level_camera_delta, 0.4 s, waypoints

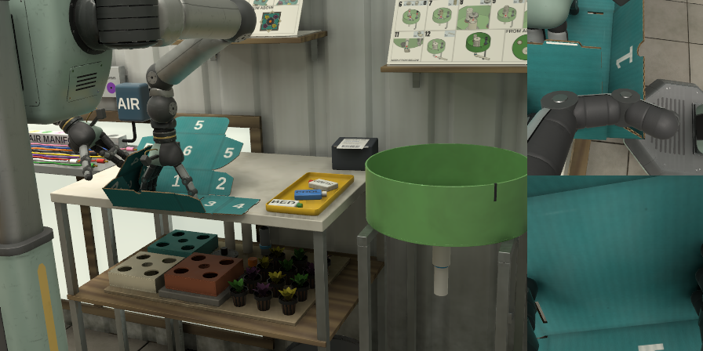R -277 534 1726, 0 100 0, -90 0 44, 126, tips 0 -75 145, 23 75 147, 0 74 147, -23 73 146. L -412 443 1693, 65 72 -26, -38 0 -92, 126, tips 0 97 132, 23 22 99, 0 -80 144, -23 -71 149. Base. Camera 1371, -2 28 96, 100 6 0

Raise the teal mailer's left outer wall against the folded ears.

R500510497499500500490t500510503i500495502m500496502r500496502 L485500506498500497500t500500500i500501500m500501501r500503501 B500500500
